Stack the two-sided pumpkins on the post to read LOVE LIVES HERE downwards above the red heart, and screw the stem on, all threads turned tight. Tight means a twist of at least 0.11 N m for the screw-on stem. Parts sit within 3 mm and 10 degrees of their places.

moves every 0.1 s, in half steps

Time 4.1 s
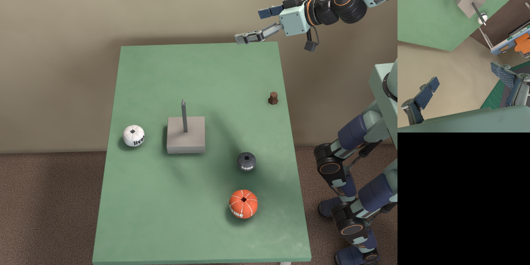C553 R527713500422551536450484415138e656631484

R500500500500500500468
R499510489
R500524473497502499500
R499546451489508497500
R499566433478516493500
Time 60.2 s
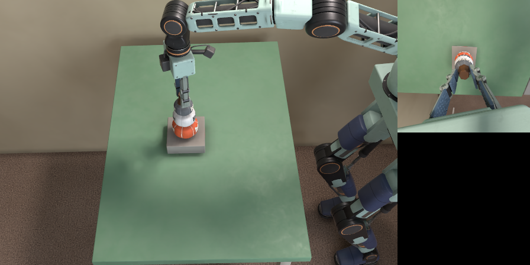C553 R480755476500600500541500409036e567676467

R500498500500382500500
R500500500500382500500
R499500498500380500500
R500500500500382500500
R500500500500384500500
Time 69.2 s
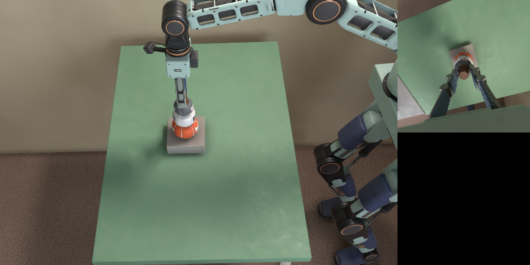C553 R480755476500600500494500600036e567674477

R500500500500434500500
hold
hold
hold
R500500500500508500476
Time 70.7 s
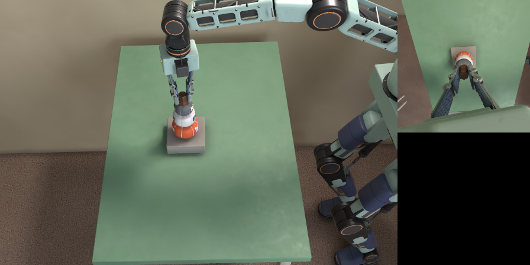C553 R480755476500600500599500513024e567675472

R500502500500566500500
R500502500500556500500
R500502500500554500500
R500502500500556500500
R498502501500554500500
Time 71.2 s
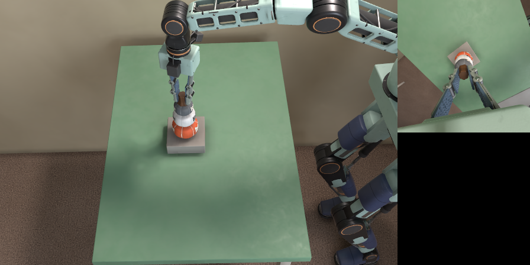C553 R480755476500600500594500465024e567675469

R498502501500554500500
R498502501500552500500
R498502501500540500500
R498502501500526500500
R500500500500500500500
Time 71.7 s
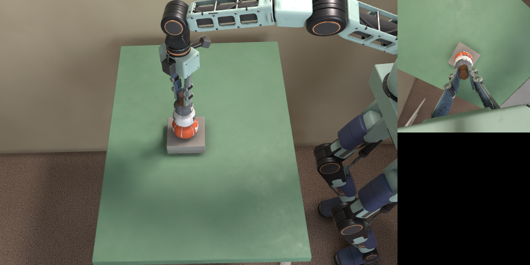C553 R480755476500600500572500431024e567676468

hold
hold
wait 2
R500500500500500500500
R500500500500510500500
R500500500500518500500
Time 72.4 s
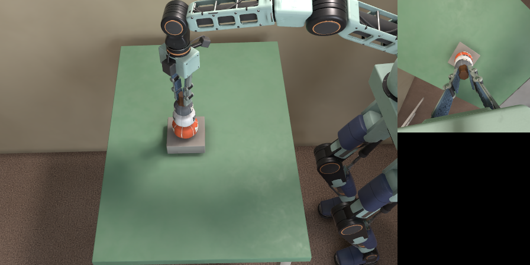C553 R480755476500600500573500432024e567676468

R500500500500516500500
hold
hold
R498500501500492500513
R498500501500480500500
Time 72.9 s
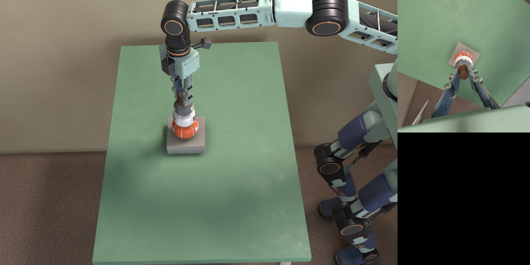C553 R480755476500600500569500427023e567676468

R500500500500450500500
R502500499500420500500
R500500500500408500500
R498500501500406500500
R500500500500404500500
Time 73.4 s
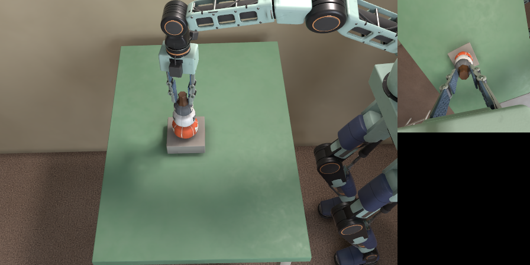C553 R480756476500600500599500490037e567675471

R500500500501406502500
R500500500501406502500
R500498500500412500500
R500500500500446500500
R500500500500482500500
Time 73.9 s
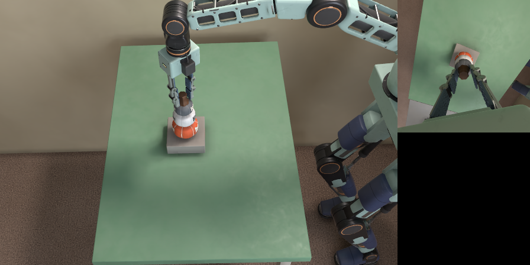C553 R480756476500600500579500562037e568674474

hold
hold
R500502500500508500476
R500500500500518500500
R500500500499534498500
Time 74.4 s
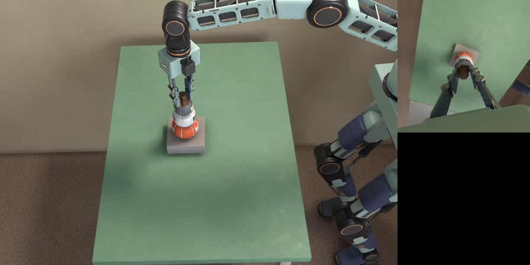C553 R480756476500600500582500558027e568674473

R500500500499548498500
R500500500500556500500
R500500500500484500500
hold
hold
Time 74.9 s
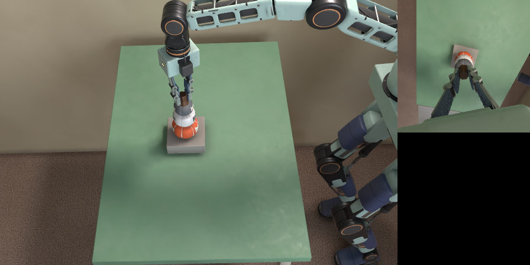C553 R480756476500600500588500548022e567675473

hold
hold
R500500500500514500500
R500500500500526500500
R500500500500520500500
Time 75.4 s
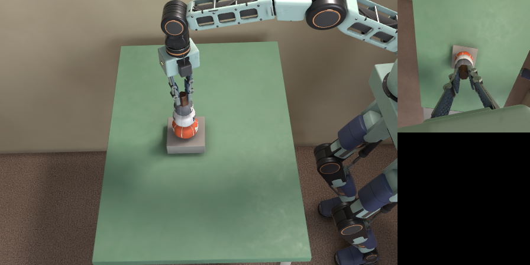C553 R480755476500600500592500539022e567675473

hold
hold
R500500500500502500525
hold
hold
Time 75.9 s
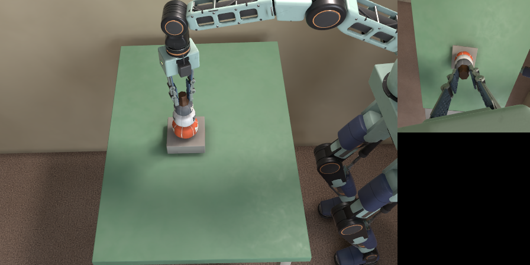C553 R480755476500600500593500538037e567675473

hold
hold
hold
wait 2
R500478500
R503456501
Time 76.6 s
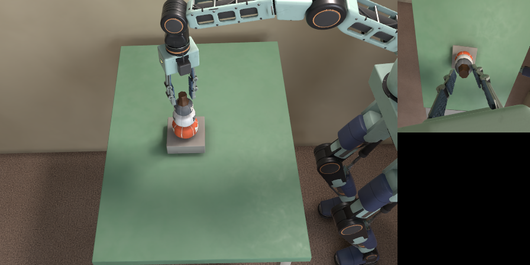C553 R480752476500600500593500537048e567675473

R510434502
R519422501
R528424501
R535438502
R532458501
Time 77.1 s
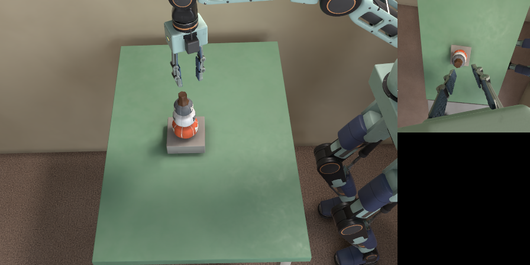C553 R486734477500600500593500537048e574665473

R522474500
R511488499
hold
hold
hold
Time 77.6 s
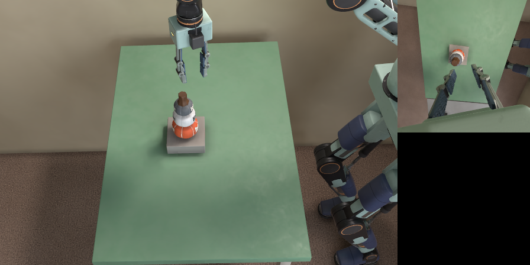C553 R489732477500600500593500537048e577662473

hold
hold
hold
hold
hold
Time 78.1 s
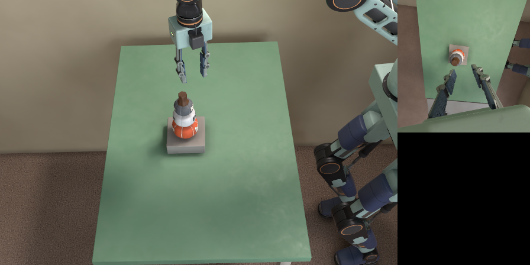C553 R489732477500600500593500537048e576662473

done
